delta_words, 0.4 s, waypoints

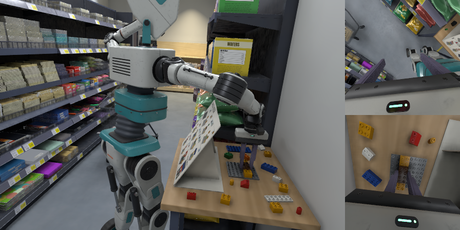R 355 490 911, 0 100 0, -99 0 13, 31. L -156 111 1494, 0 100 0, 65 0 -76, 128. Base. Camera 520, 2 29 96, 100 -5 0

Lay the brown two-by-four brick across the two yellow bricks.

R down 14 tipaway 0 close 30 L right 2 up 1 tipaway 0 B500500500
